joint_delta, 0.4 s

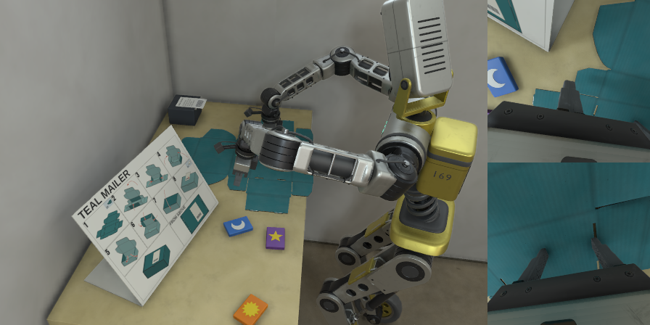R joints 98 21 -115 78 -77 70 -146, 512 -109 15, 0 0 -100, 32 -95 0, 84. L joints 112 30 -126 95 -84 62 -101, 506 167 56, 20 6 -98, 32 -95 0, 0. Torso joints 381. Base. Camera 23 1106 960, 35 -71 -62, -90 -44 0

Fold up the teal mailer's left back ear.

R485493493489494489498501 L456497512483469493507500 T497
